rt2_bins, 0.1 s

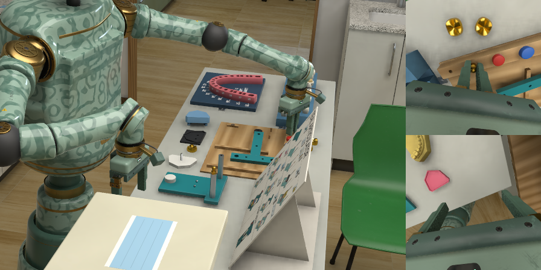R 381 -278 121, 0 0 -100, 0 -100 0, 110. L 582 434 44, 0 0 -100, -32 -95 0, 12. Base. Camera 1062 -1510 974, -34 83 -44, 92 40 4

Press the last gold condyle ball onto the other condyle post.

0 128 128 128 128 128 128 0 128 127 134 128 128 129 254 128 128 128
